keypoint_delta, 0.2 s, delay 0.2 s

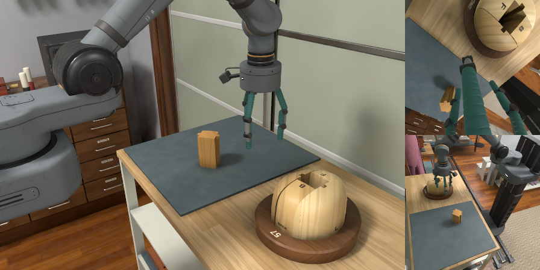R 128 429 852, 0 100 0, 43 0 -90, 95. Base. Camera 612, -2 44 90, 100 5 0

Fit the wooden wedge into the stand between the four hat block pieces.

R430489590510500506486501497 B500500500
